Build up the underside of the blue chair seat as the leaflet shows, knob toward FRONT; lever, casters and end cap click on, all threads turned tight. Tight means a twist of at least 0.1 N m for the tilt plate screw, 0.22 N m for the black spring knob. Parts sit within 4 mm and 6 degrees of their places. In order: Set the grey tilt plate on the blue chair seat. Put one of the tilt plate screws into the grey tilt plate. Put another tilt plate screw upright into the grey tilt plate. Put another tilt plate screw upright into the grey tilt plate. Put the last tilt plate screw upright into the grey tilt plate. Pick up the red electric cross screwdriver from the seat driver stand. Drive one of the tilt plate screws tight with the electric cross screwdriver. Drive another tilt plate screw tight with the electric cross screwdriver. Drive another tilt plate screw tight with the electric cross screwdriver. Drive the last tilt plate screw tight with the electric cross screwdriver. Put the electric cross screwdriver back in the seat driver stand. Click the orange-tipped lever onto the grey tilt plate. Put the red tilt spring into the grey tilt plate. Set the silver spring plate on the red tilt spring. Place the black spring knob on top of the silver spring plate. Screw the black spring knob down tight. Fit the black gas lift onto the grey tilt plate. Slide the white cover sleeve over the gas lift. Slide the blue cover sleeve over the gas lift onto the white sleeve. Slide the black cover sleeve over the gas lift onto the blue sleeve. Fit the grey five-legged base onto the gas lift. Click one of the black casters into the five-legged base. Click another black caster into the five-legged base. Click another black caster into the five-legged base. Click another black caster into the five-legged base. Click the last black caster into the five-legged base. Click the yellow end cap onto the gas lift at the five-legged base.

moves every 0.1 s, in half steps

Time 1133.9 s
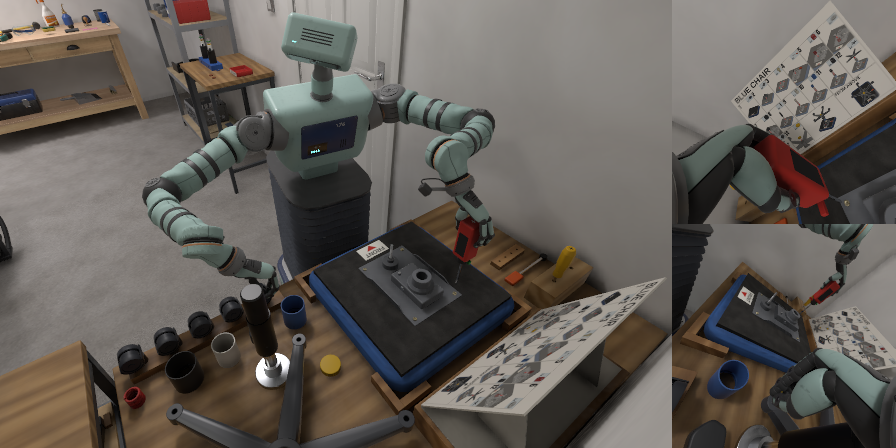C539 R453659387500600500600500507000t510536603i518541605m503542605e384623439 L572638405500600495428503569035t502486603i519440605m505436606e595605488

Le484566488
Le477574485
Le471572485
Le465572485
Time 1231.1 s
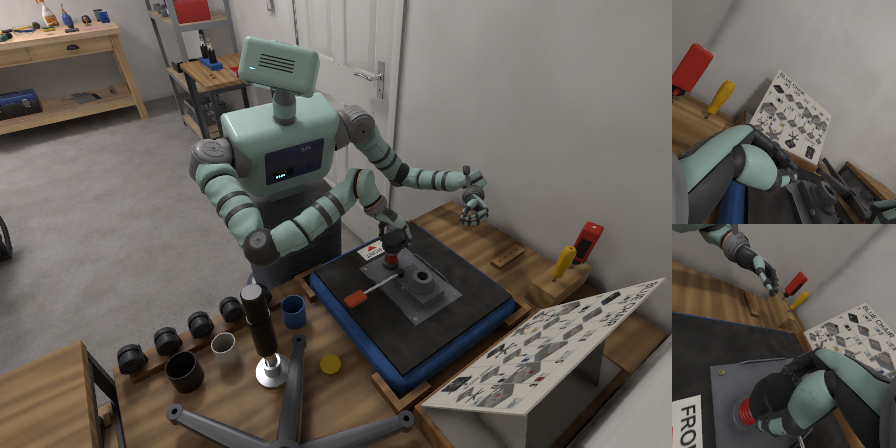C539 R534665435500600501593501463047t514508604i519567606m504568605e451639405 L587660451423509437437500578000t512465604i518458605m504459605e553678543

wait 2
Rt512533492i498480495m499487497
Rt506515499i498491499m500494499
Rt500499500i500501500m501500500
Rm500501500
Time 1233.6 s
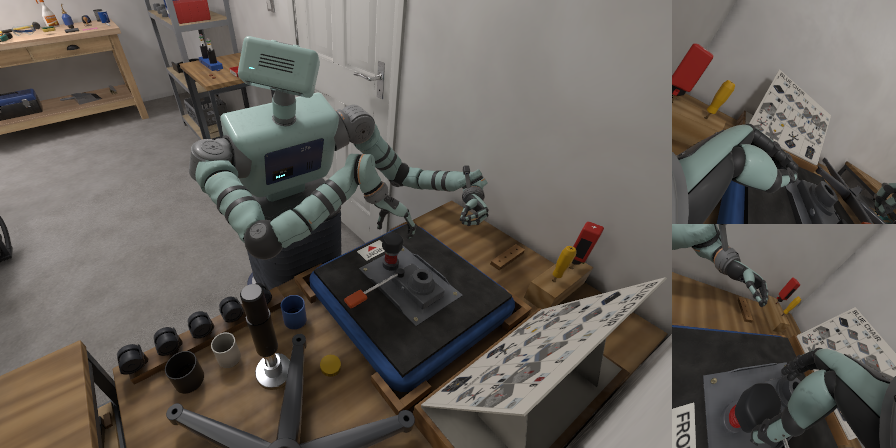C539 R534655435500600501592501461070t513498605i518581606m504581606e453632404 L587660451423509437437500578000t512465604i518458605m504459605e553678543

R496496501
hold
R496496499t500502500i500499500m500498500
R479490485500502500500t500504500i500497500m500496500
R460480467500504500500
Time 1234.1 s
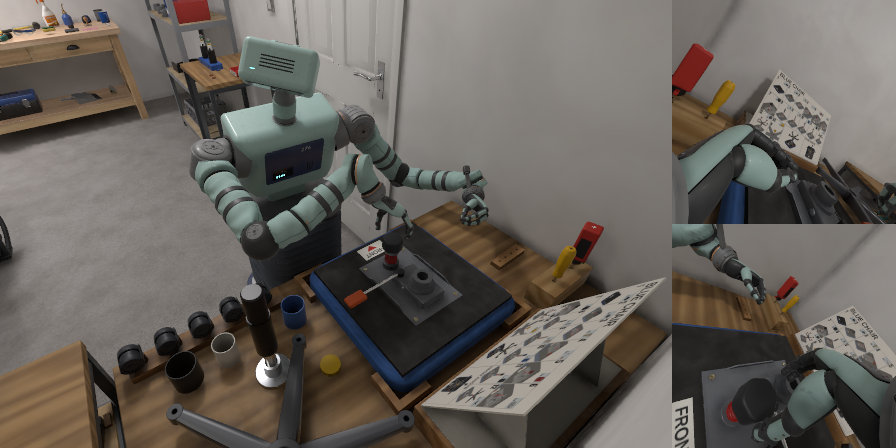C539 R532654433500600501592501460067t513500605i517579606m504579606e451632402 L587660451423509437437500578000t512465604i518458605m504459605e553678543

R441474452500506500500t500501500i500501500m499500500
R430468440500508500500t500509500i500496500m500498499
R427466437500510500500t500501500i500499500m500499500e429490465
R427466437500510500500t500505500i500498500m500498500
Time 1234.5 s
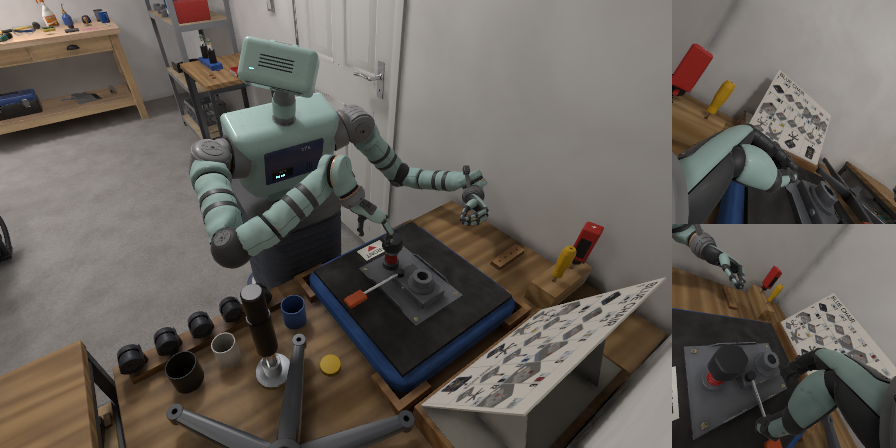C539 R517647419501600501589500454059t513505605i517576606m504577605e437629394 L587660451423509437437500578000t512465604i518458605m504459605e553678543

R427466437498508501500t500496500m499500500
R427466437499508502500m500501500
R426466435501508502500m500501500
R426468435500508500500e423492490
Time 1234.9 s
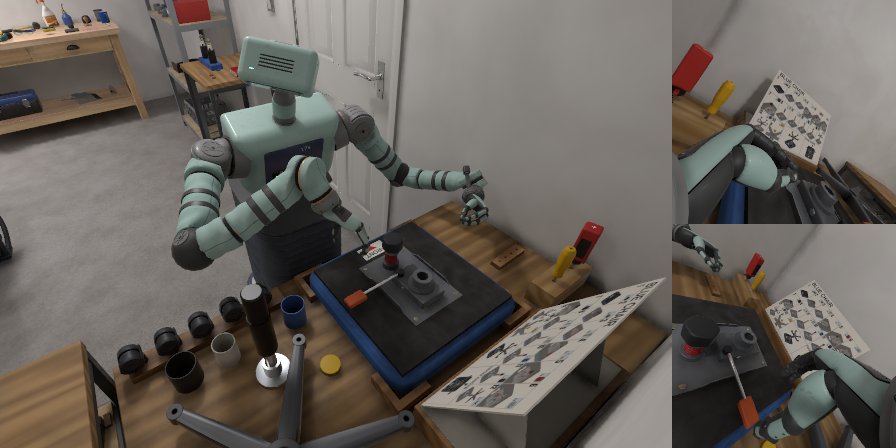C539 R501640404501600501586500449062t513502605i517576606m503577605e419625389 L587660451423509437437500578000t512465604i518458605m504459605e553678543

R427468437500508500500e426494495
R427466437499508502500e427488499
R428466439499508502500e428486503
R428468439500508500500e431488506
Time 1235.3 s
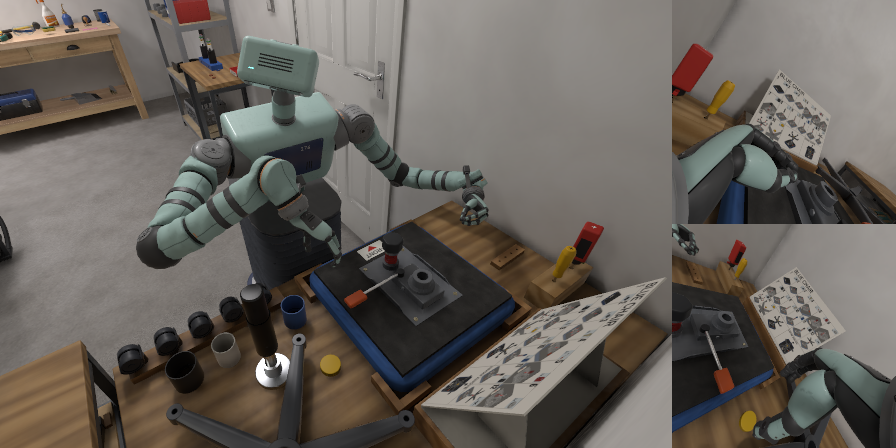C539 R485634390501600501583500444062t513502605i517576606m503577605e402622388 L587660451423509437437500578000t512465604i518458605m504459605e553678543

R427468437500510500500e434490509
R427466437498510501500e441488512
R428466439498508501500e448488514
R429468438501508502500
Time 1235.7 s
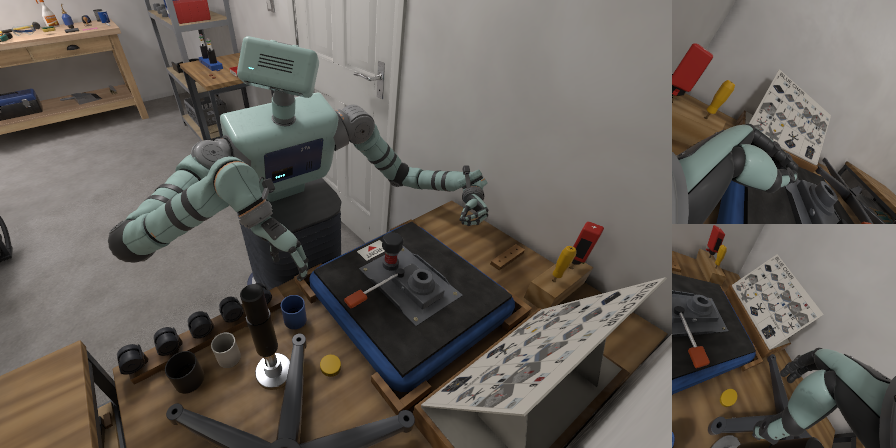C539 R469627375501600501579500439062t513502605i517576606m503577605e387620391 L587660451423509437437500578000t512465604i518458605m504459605e553678543

R429468438500508500500
R432470440498508501500
R446476452499506502500
R464482473498504501500
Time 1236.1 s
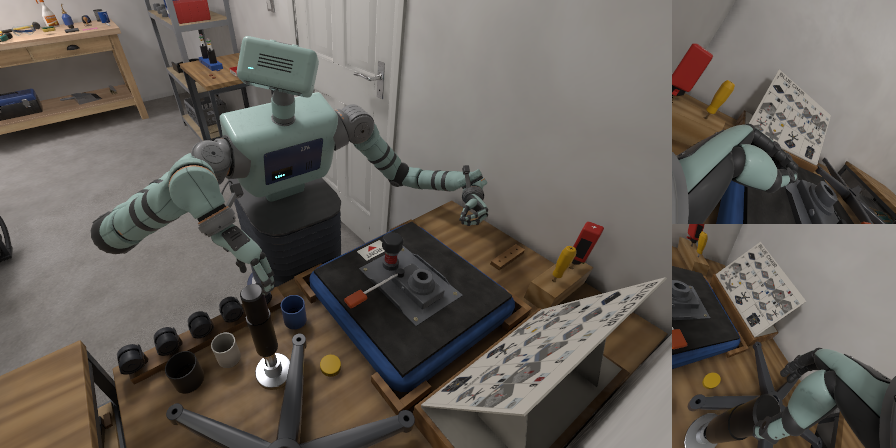C539 R456621363500600500576500435062t513502605i517576606m503577605e378616394 L587660451423509437437500578000t512465604i518458605m504459605e553678543

R482490488498504501500
hold
hold
hold
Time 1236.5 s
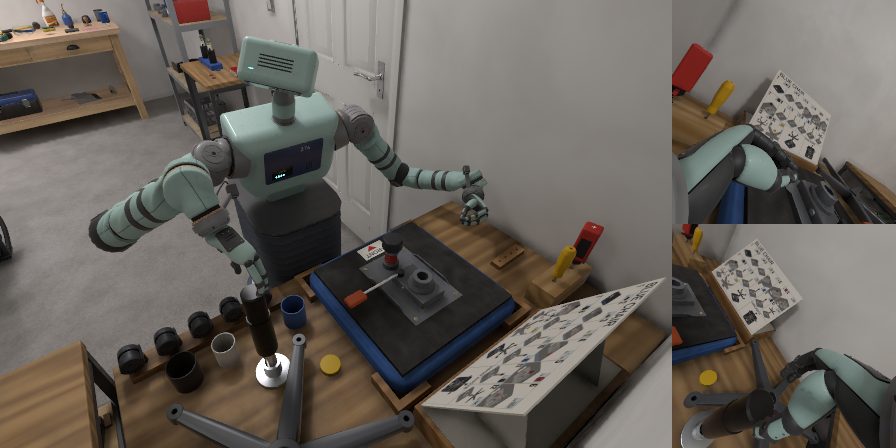C539 R455621362500600500575500434062t513502605i517576606m503577605e377616395 L587660451423509437437500578000t512465604i518458605m504459605e553678543

hold
hold
R501498502
hold
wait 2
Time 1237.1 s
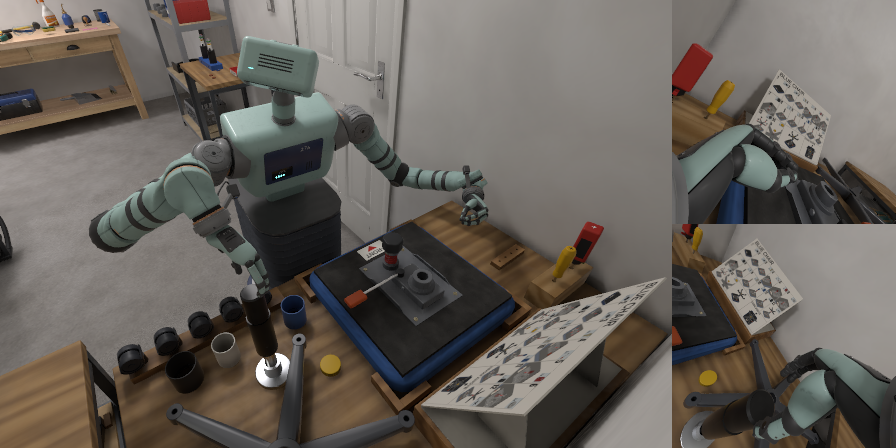C539 R455621362500600500575500434062t513502605i517576606m503577605e377616395 L587660451423509437437500578000t512465604i518458605m504459605e553678543

R497528503e500528500
R497558503
R496562501500498500500
R496550501
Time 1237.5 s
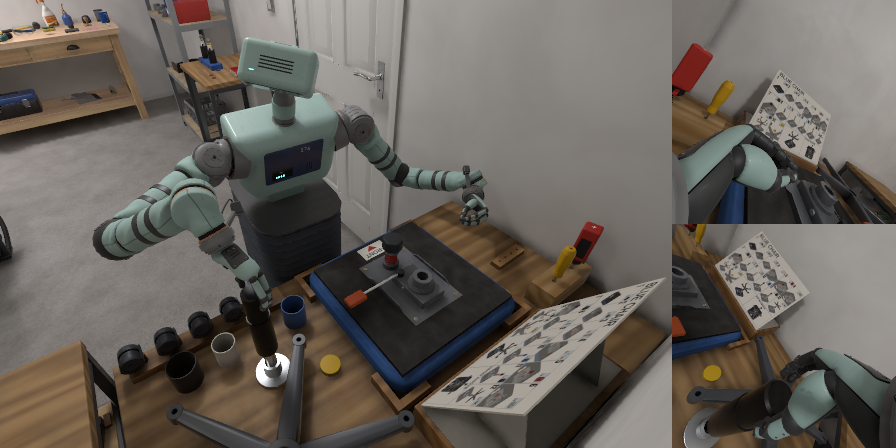C539 R455631362500600500575500434062t513502605i517576606m503577605e375623396 L587660451423509437437500578000t512465604i518458605m504459605e553678543

R499538502
R499524502
R499512502
hold
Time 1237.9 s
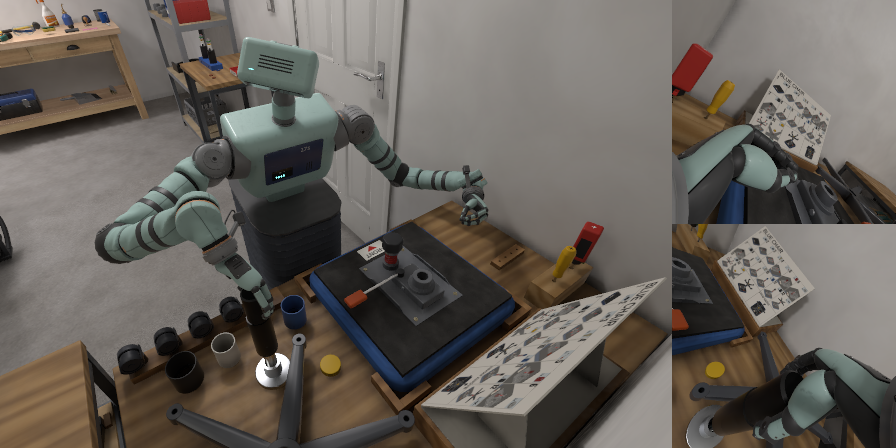C539 R455638362500600500576500434062t513502605i517576606m503577605e374627397 L587660451423509437437500578000t512465604i518458605m504459605e553678543

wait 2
Rt500504500i500497500m500495500
hold
Rm500495500
Rt500504500i500497500m500495500
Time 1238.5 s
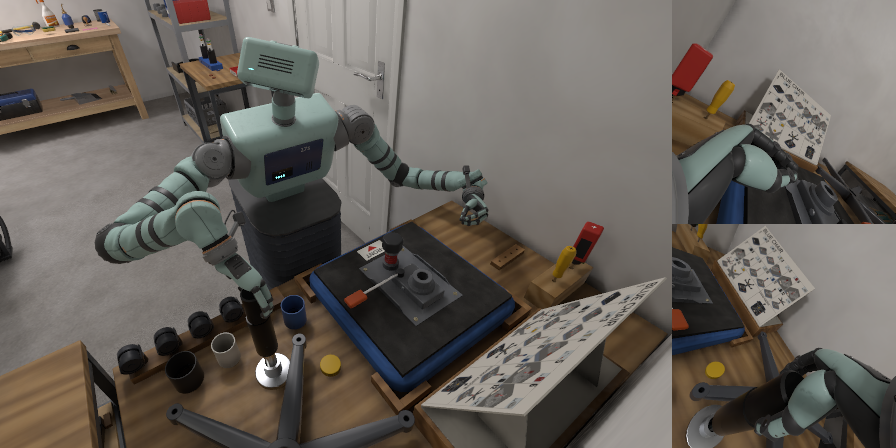C539 R455638362500600500576500434056t513505605i517574606m503573605e374627397 L587660451423509437437500578000t512465604i518458605m504459605e553678543

Rm500495500
Rt500503500i500497500m500495500
Rt500503500i500497500m500495500
Rt500503500i500497500m500495500
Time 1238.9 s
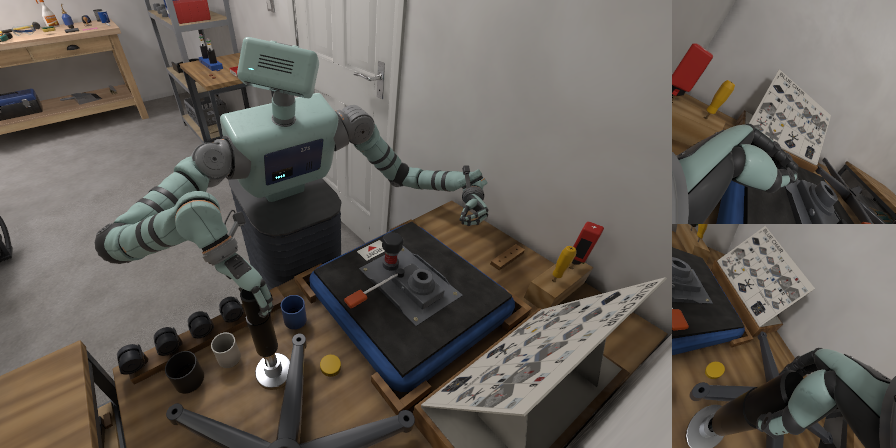C539 R455638362500600500576500434048t513509605i517571606m503567605e374627397 L587660451423509437437500578000t512465604i518458605m504459605e553678543

Rt500504500i500497500m500495500
Rt500499500i500496500m500497500
Ri500495500m500500499
Ri500494500
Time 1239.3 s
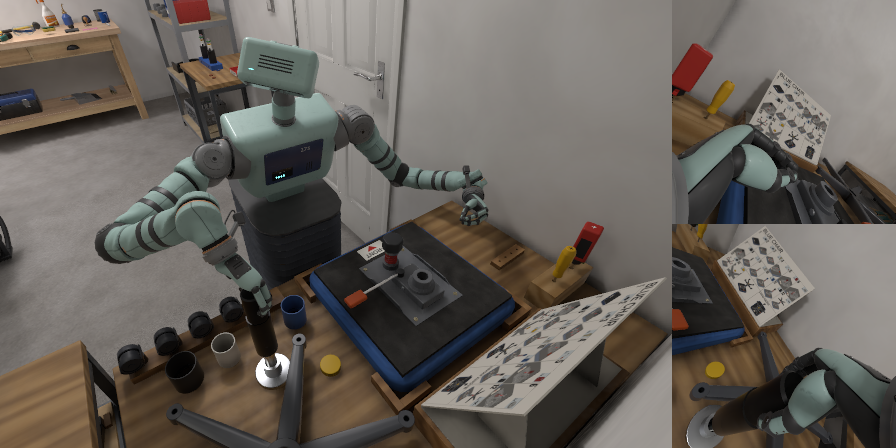C539 R455638362500600500576500434043t513509605i517566606m503564605e374627397 L587660451423509437437500578000t512465604i518458605m504459605e553678543

Ri500494500
Ri500493499
Rt500510499i500493498m500497500
Rt502529494i500483495m500491498
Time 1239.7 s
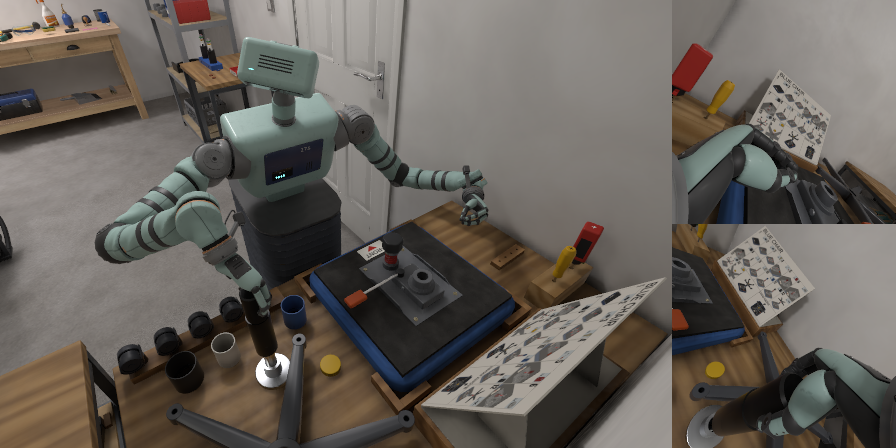C539 R455638362500600500576500434041t513508605i517560605m503563605e374627397 L587660451423509437437500578000t512465604i518458605m504459605e553678543

Rt504545484i499474490m500486496
Rt505546481i499471488m501486495
Rt504539486i501474490m501488496
Rt502532491i502478493m501491497
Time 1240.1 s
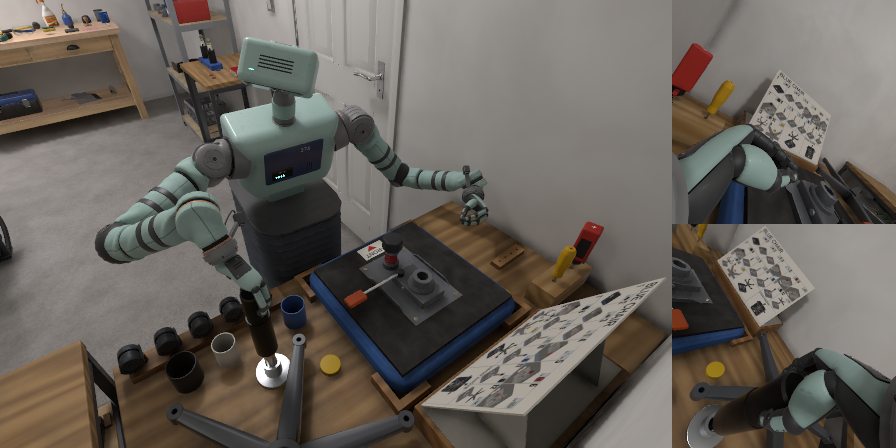C539 R455638362500600500576500434037t513512604i519560605m503562605e374627397 L587660451423509437437500578000t512465604i518458605m504459605e553678543

Rm500490497
Rt503532491
hold
hold
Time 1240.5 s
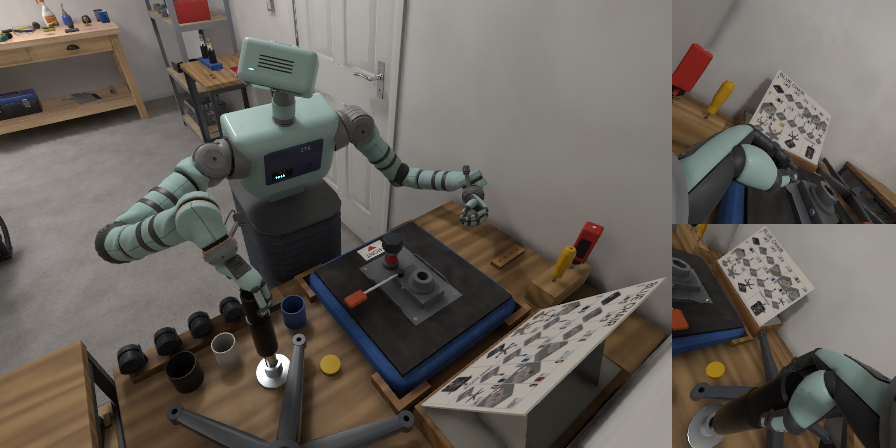C539 R455638362500600500576500434037t512512605i520560605m503562605e374627397 L587660451423509437437500578000t512465604i518458605m504459605e553678543

hold
R499496502t505532491m501490497
hold
R499494502t505529492i497480494m501491498
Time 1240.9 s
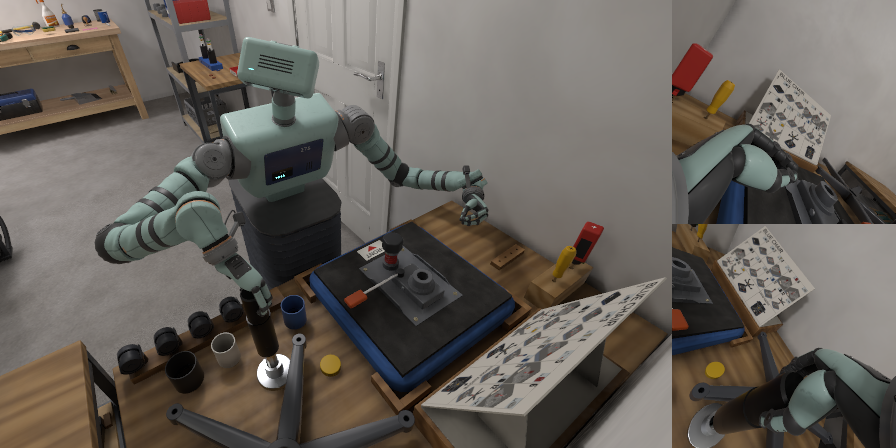C539 R455638362500600500576500434037t513512605i520561605m503562605e374627397 L587660451423509437437500578000t512465604i518458605m504459605e553678543

R499490502t504527493i497481494m501492498
R499480502t504528493
R499466502t503531491i499479493m501491497
R499452502t502533490i499477492m501490497
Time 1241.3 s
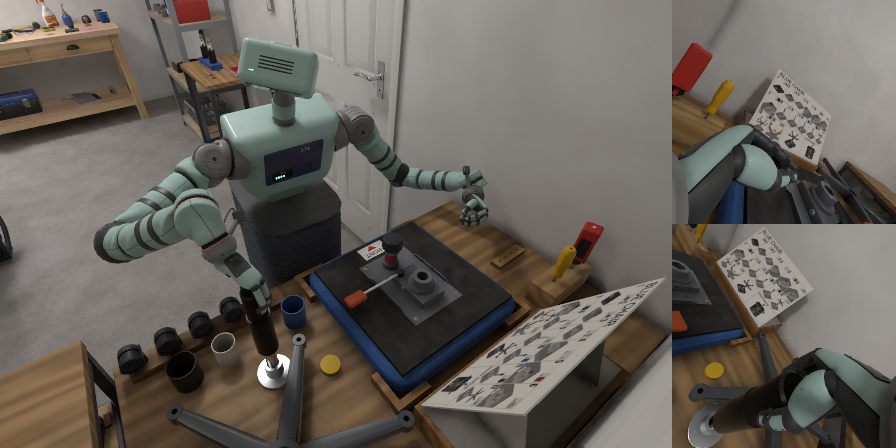C539 R455635362500600500575500434037t515512605i518561605m503562605e374625397 L587660451423509437437500578000t512465604i518458605m504459605e553678543

R499436504t502534490e516474490
R499434504t502533490
R499438504
R501442504
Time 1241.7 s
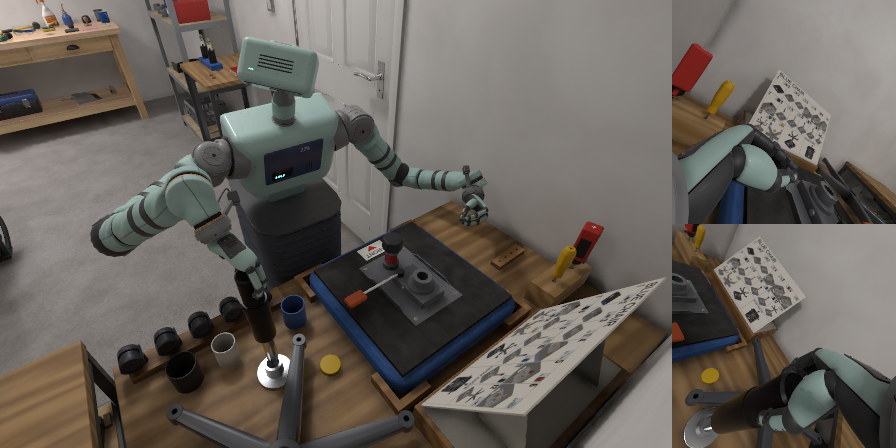C539 R455623362500600500576500434037t515512605i518561605m504562605e376618395 L587660451423509437437500578000t512465604i518458605m504459605e553678543

R506444507
R513450511500498500500
R521458515500496500500
R535464522498494501500t501532491i499478493
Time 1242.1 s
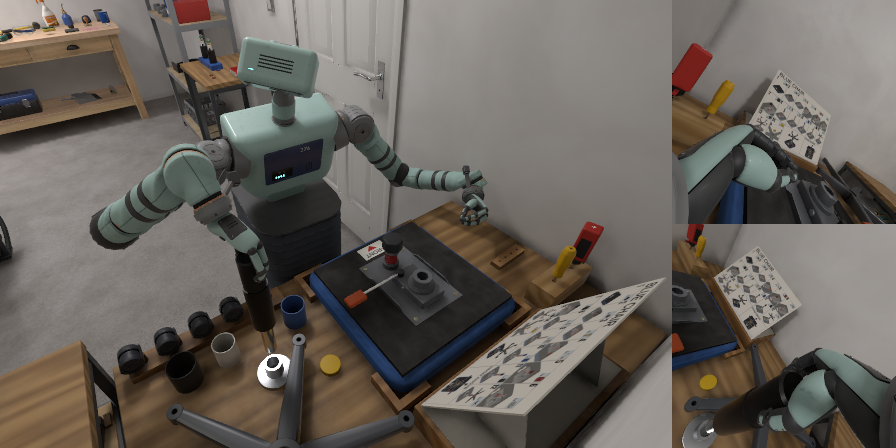C539 R458614364500600500577500436037t515512605i518561605m504562605e381611393 L587660451423509437437500578000t512465604i518458605m504459605e553678543

R547466529498490501500
R561468535498488501500
R571470541498488501500e571490481
R580470545498488501500
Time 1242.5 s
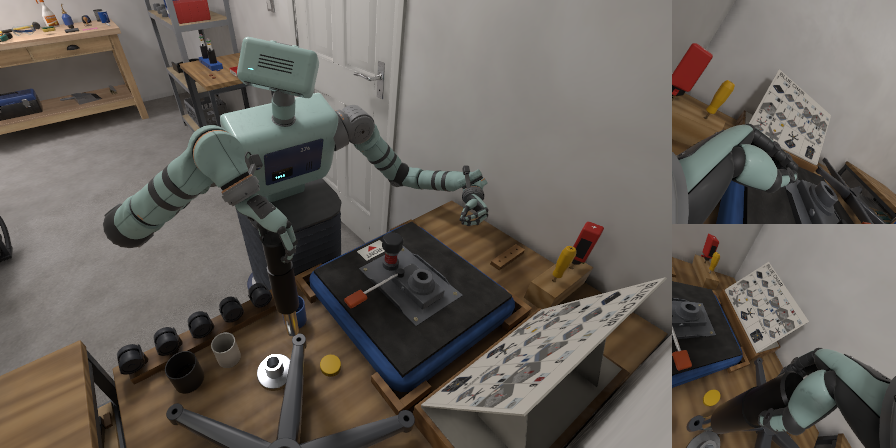C539 R471609371499600499582500442037t514512605i519561605m504562605e393608390 L587660451423509437437500578000t512465604i518458605m504459605e553678543

R587470545498488501500
R587472545498490501500
R589472544498492499500
R591472546499492498500e592488504
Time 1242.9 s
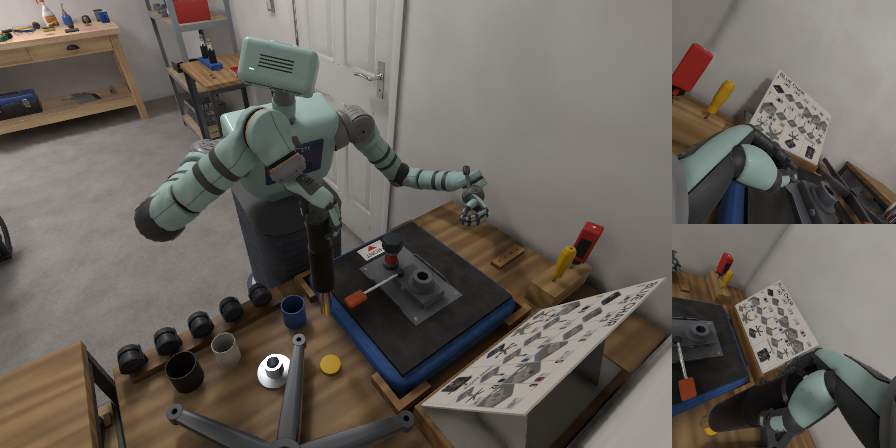C539 R491604380498600497586500449037t513512605i519561605m504562605e411602388 L587660451423509437437500578000t512465604i518458605m504459605e553678543

R591474544499492498500
R591478544499494498500
R589480544499496498500
R589484544499496498500
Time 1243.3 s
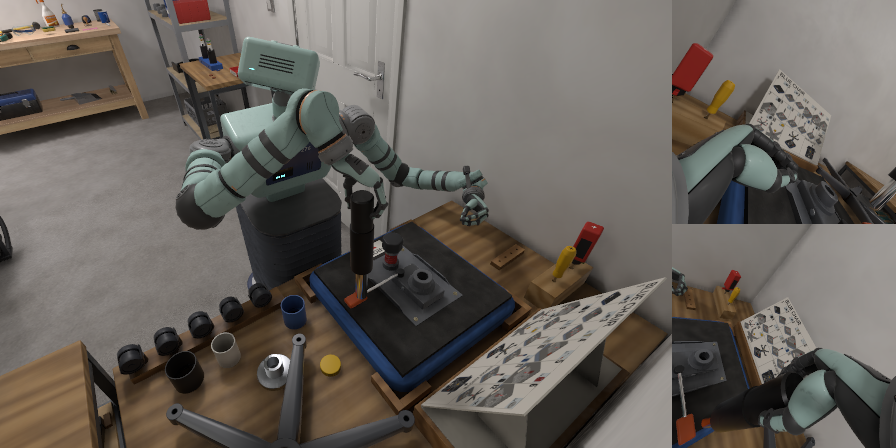C539 R512601390498600497588501453037t513512605i519561605m504562605e431597392 L587660451423509437437500578000t512465604i518458605m504459605e553678543

R589490544501496498500
R588496543e583504540
R586498541501498498500
R579498541501498498500
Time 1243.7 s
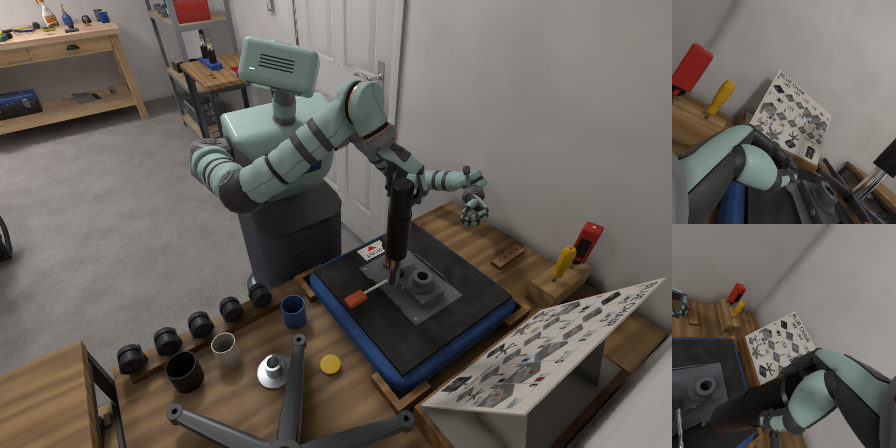C539 R530601399498600498589501455037t513512605i519561605m504562605e450595402 L587660451423509437437500578000t512465604i518458605m504459605e553678543

R573494538501498496500
R560490531
R546486525501500498500
R532486520
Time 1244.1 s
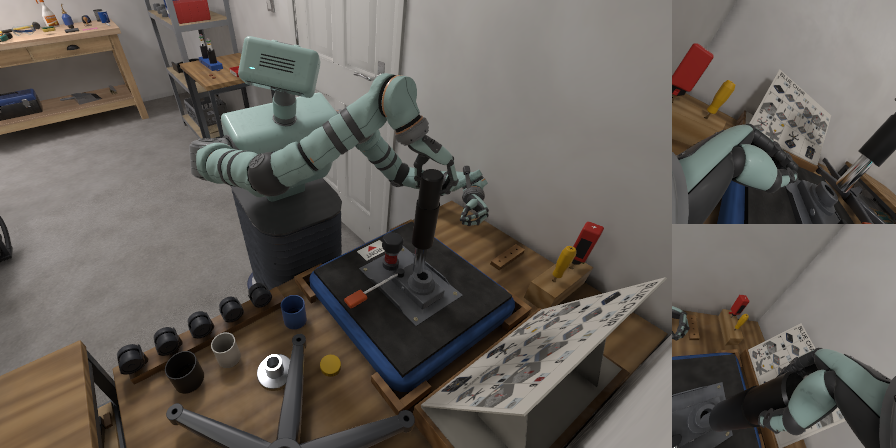C539 R548601407499600499590501456037t513512605i519561605m504562605e462592412 L587660451423509437437500578000t512465604i518458605m504459605e553678543

R520492513501500498500
R510496508
R503496503
R497496503
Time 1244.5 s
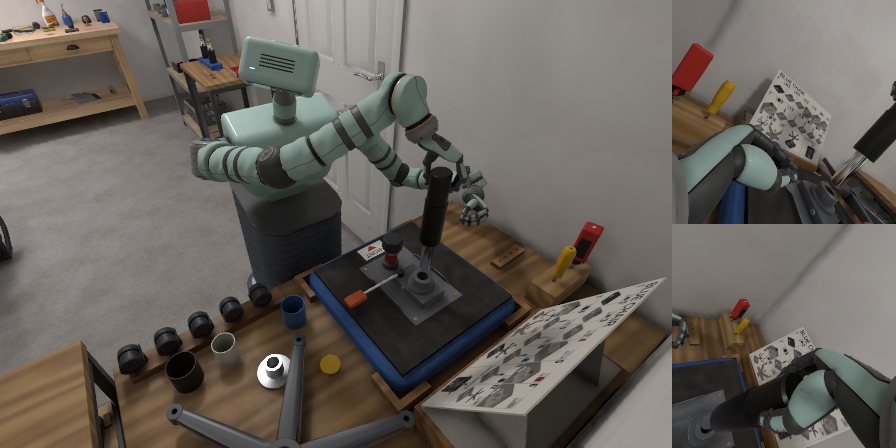C539 R552601409499600500590501456037t513512605i519561605m504562605e465592416 L587660451423509437437500578000t512465604i518458605m504459605e553678543

R494494502
Rt504532491m501489496
hold
hold
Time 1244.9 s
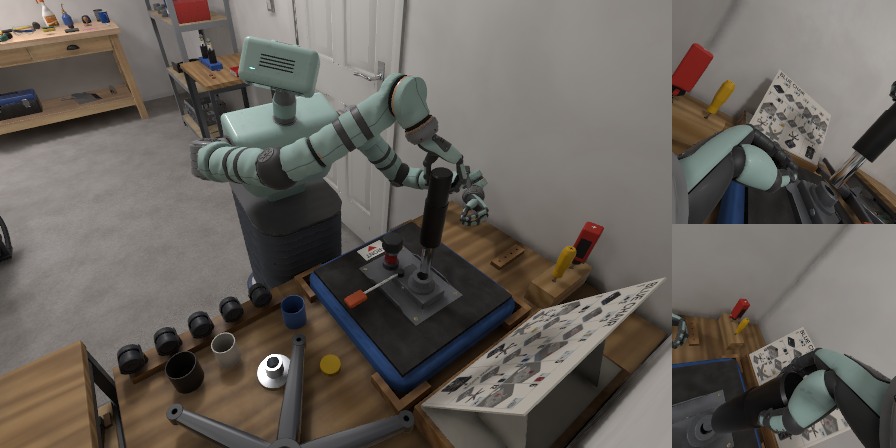C539 R552602409500600500590500456037t514512605i519561605m504562605e465592415 L587660451423509437437500578000t512465604i518458605m504459605e553678543

hold
hold
R490490503
hold
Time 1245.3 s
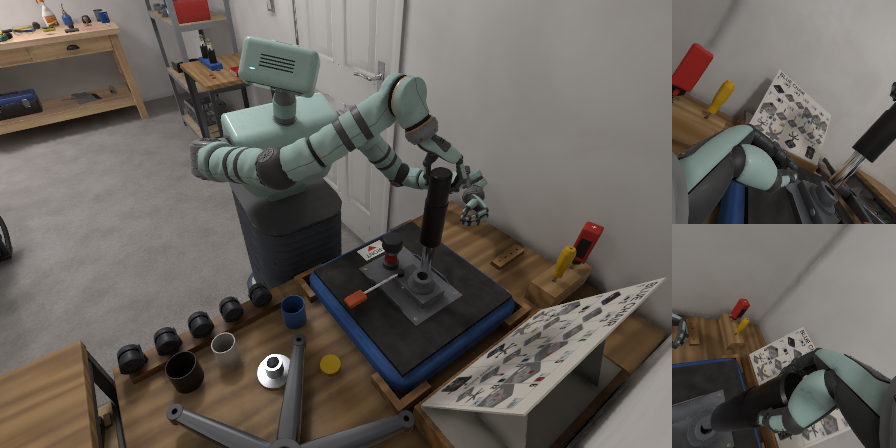C539 R552602409500600500590500456037t515512605i519561605m504562605e465592415 L587660451423509437437500578000t512465604i518458605m504459605e553678543

hold
hold
hold
R495494503
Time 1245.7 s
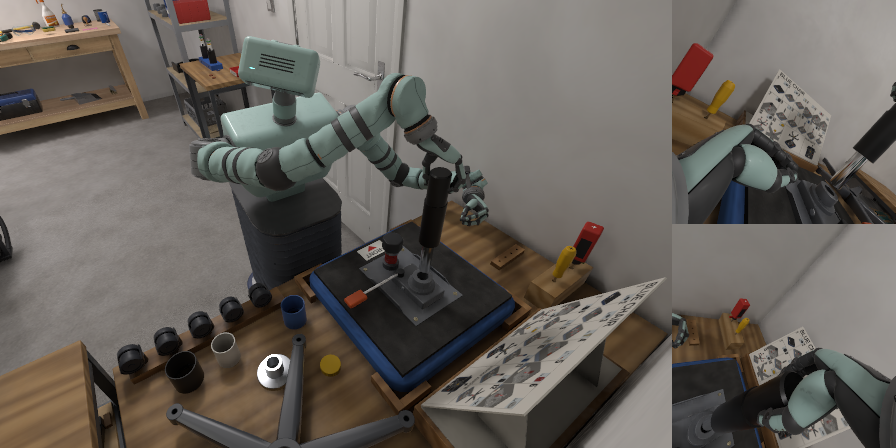C539 R551602409500600500590500456037t515512605i519561605m504562605e464592415 L587660451423509437437500578000t512465604i518458605m504459605e553678543

R493498504
R492502502
R494502500
R494502500
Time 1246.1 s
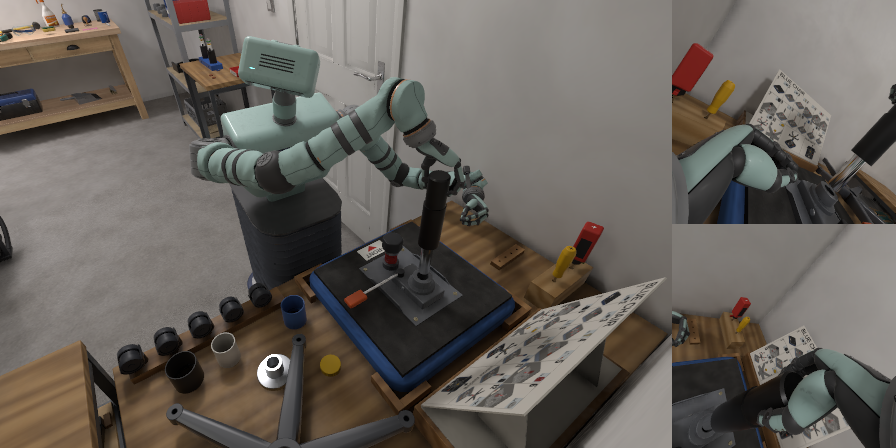C539 R551603409500600500590500456037t515512605i519561605m504562605e464594414 L587660451423509437437500578000t512465604i518458605m504459605e553678543

R494502502
R494502502
R492500500
R492498500t501532490m500490496
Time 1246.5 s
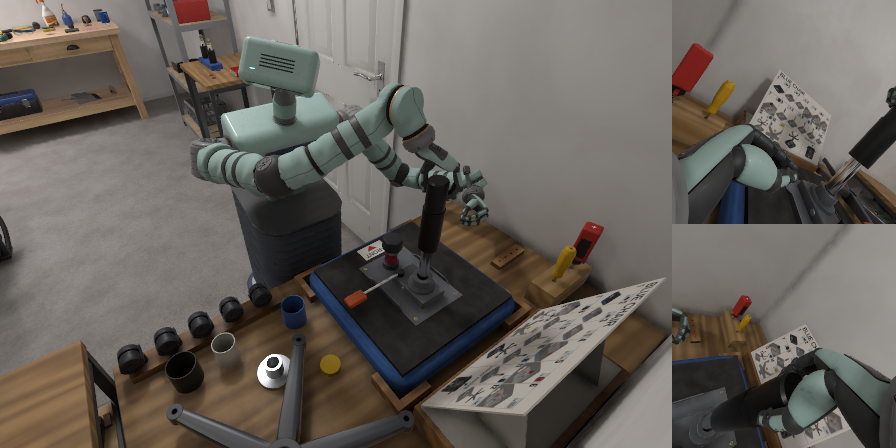C539 R551606408500600500590500456037t515512605i519561605m504562605e463596413 L587660451423509437437500578000t512465604i518458605m504459605e553678543

R494496502
R494498502
R495498503
R497500503
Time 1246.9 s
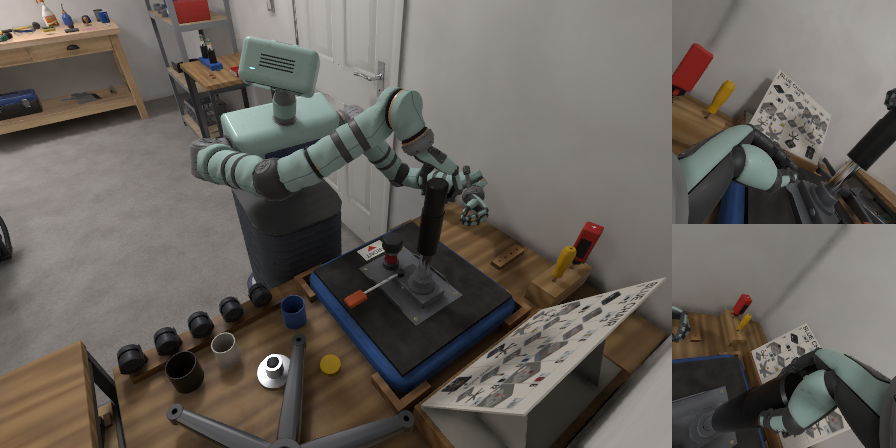C539 R550608408500600500590500456037t514512605i519561605m504562605e463597412 L587660451423509437437500578000t512465604i518458605m504459605e553678543

R497502503
R495498503
hold
hold
hold
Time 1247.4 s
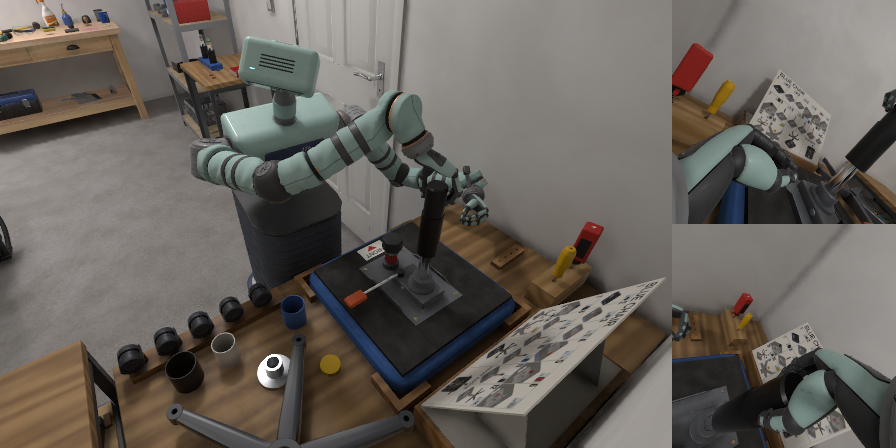C539 R550609408500600500590500456037t514512605i519561605m504562605e463598411 L587660451423509437437500578000t512465604i518458605m504459605e553678543

R494492502
R496498501
R497506503
R497512505
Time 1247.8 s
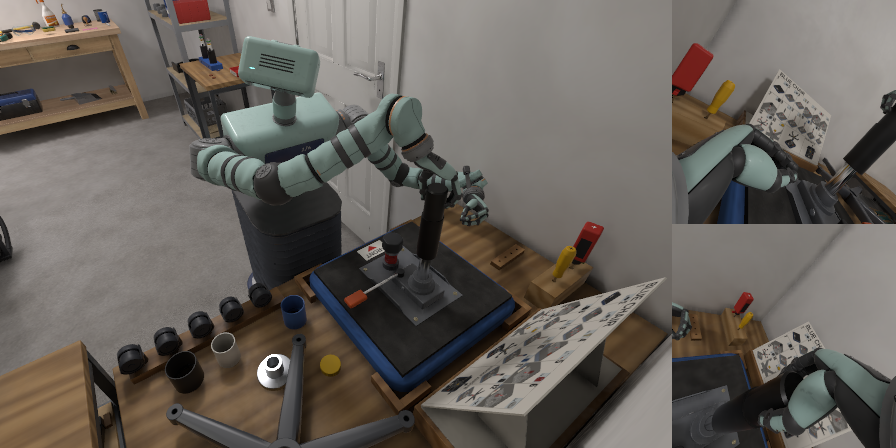C539 R551611408500600500590500456037t514512605i519561605m504562605e463599411 L587660451423509437437500578000t512465604i518458605m504459605e553678543

R497514505
R497512505
R497508505
R497506503
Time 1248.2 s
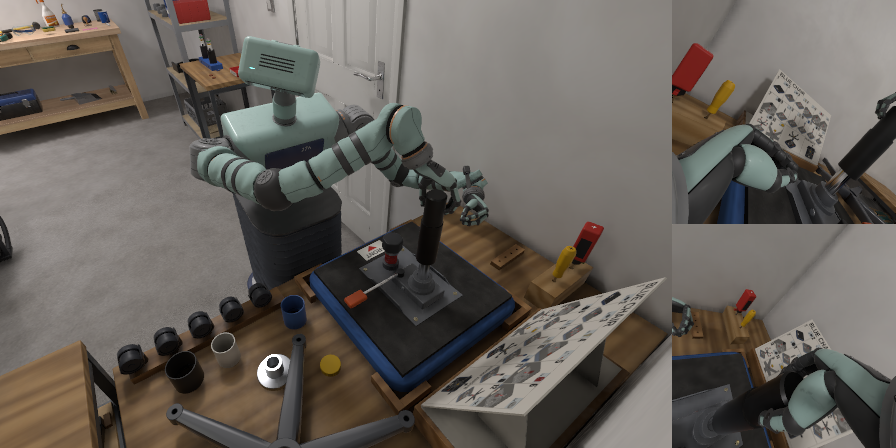C539 R551616409500600500590500456037t513512605i519561605m504562605e463602410 L587660451423509437437500578000t512465604i518458605m504459605e553678543

R497502503
R496504501
R496506499
R498506499
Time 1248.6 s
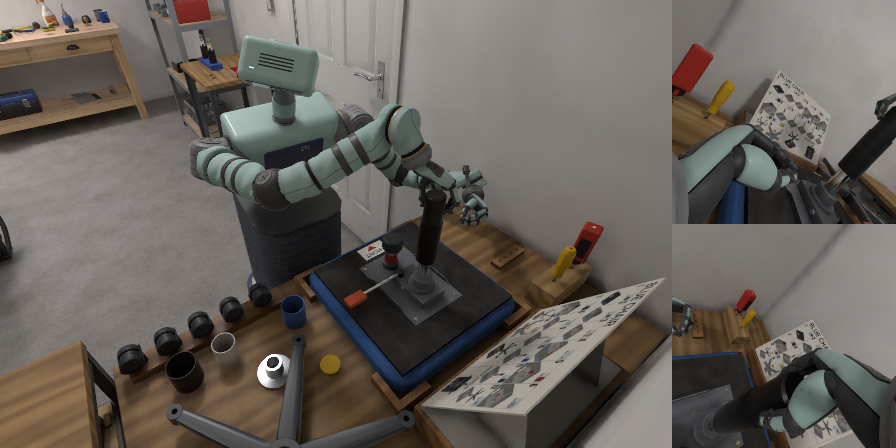C539 R551616409500600500590500456037t513512604i519561605m504562604e463603410 L587660451423509437437500578000t512465604i518458605m504459605e553678543

hold
R498506501
Rt504532491
Lt501498499
R498492501
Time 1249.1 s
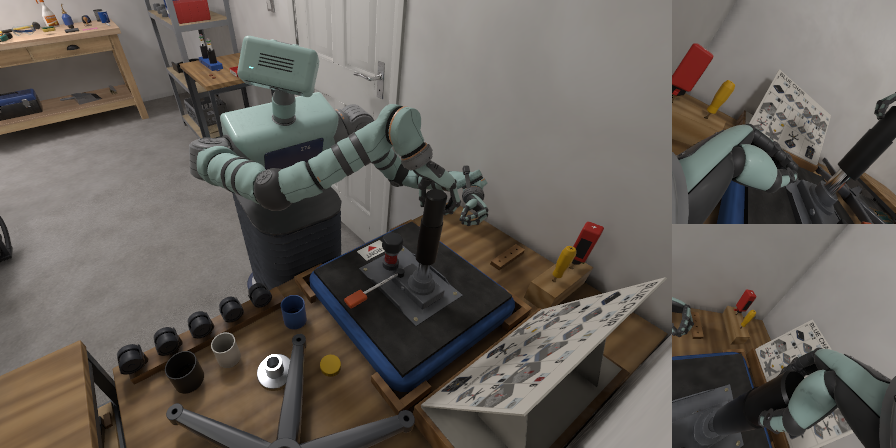C539 R551616409500600500590500456037t513512604i519561605m504562604e463603410 L587660451423509437437500578000t512465604i518458605m504459605e553678543

hold
hold
R494494502
hold
